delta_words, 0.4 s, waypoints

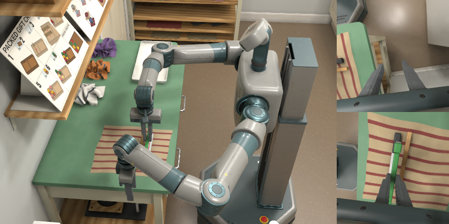R -114 1327 1233, 0 100 0, -100 0 10, 13. L -164 1302 927, 0 100 0, -11 0 -99, 50. Base. Camera 2195, -1 69 73, 100 2 0

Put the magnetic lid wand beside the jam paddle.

R left 2 down 17 near 25 tipaway 0 close 4 L right 0 B500500500
